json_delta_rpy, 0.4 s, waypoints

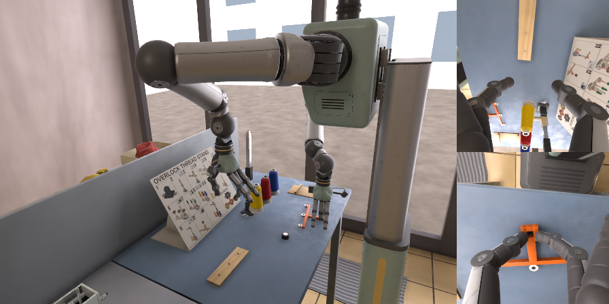R 133 -175 21, 0 0 -100, -17 99 0, 9, tips 0 -16 143, 23 96 135, 0 11 144, -23 98 133. L 357 201 247, 0 1 -100, 100 1 0, 54, tips 0 37 145, 23 -102 129, 0 -35 147, -23 -103 129. Base. Camera -131 943 701, 51 -80 -33, -85 -52 -5

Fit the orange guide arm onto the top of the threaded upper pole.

{"right": {"position": {"x": 8.8, "y": 27.2, "z": 44.9}, "rotation": {"roll": 0.1, "pitch": 0.2, "yaw": 9.5}, "grip": 0.00, "thumb": {"thumb_x": 0.0, "thumb_y": 17.9, "thumb_z": -8.7}, "index": {"index_x": 0.0, "index_y": -9.5, "index_z": 5.5}, "middle": {"middle_x": 0.0, "middle_y": -26.2, "middle_z": -14.7}, "ring": {"ring_x": 0.0, "ring_y": -10.2, "ring_z": 6.8}}, "left": {"position": {"x": -0.1, "y": -0.6, "z": 0.1}, "thumb": {"thumb_x": 0.0, "thumb_y": 0.4, "thumb_z": 0.0}, "index": {"index_x": 0.0, "index_y": -0.3, "index_z": 0.4}, "middle": {"middle_x": 0.0, "middle_y": -0.2, "middle_z": 0.1}, "ring": {"ring_x": 0.0, "ring_y": -0.5, "ring_z": -0.3}}, "base": {"forward": -0.1, "left": 0.0, "turn_left": 0.0}}
